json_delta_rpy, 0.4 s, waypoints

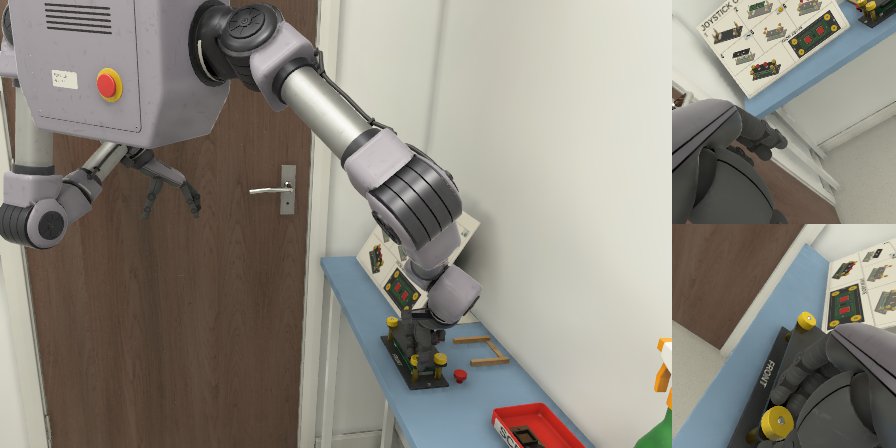R 251 -468 862, 0 -1 -100, 83 56 0, 30, tips 15 24 125, 22 69 125, 5 69 125, -11 40 66, -27 38 59. L 320 189 1018, 0 0 -100, -70 72 0, 96, tips 15 12 123, 26 -105 124, 5 -106 125, -16 -106 122, -40 -102 103. Base. Camera -721 -684 1484, 87 37 -34, 41 -91 6

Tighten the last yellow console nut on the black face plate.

{"right": {"position": {"x": 0.4, "y": 0.4, "z": 1.5}, "rotation": {"roll": 0.6, "pitch": 0.3, "yaw": 39.7}, "thumb": {"thumb_x": 0.1, "thumb_y": 0.0, "thumb_z": 0.0}, "index": {"index_x": 0.1, "index_y": -0.1, "index_z": 0.0}, "middle": {"middle_x": 0.0, "middle_y": 0.8, "middle_z": -0.6}, "ring": {"ring_x": -0.2, "ring_y": 0.4, "ring_z": -0.2}, "little": {"little_x": -0.3, "little_y": -0.1, "little_z": -0.4}}, "left": {"position": {"x": -0.2, "y": 0.7, "z": 0.1}}, "base": {"forward": 0.0, "left": -0.1, "turn_left": 0.0}}
